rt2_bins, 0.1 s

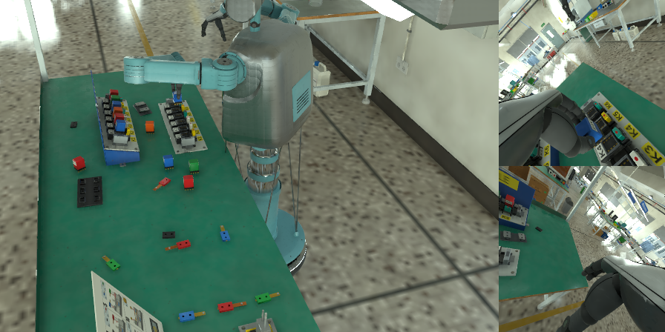R 441 -320 1076, 0 0 -100, 100 0 0, 96, tips 15 -11 123, 21 104 124, 4 105 125. L 419 30 936, 0 0 -100, -72 70 0, 25, tips 14 -26 124, 21 -65 125, 4 -66 125. Base. Camera -743 1645 1993, 36 -72 -59, -89 -46 3

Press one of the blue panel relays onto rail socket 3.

0 128 128 128 128 128 128 0 128 128 128 128 128 128 128 128 128 128 128 117 128 128 128 229 128 128 128 128 128 128 128 128 128 128 128 128
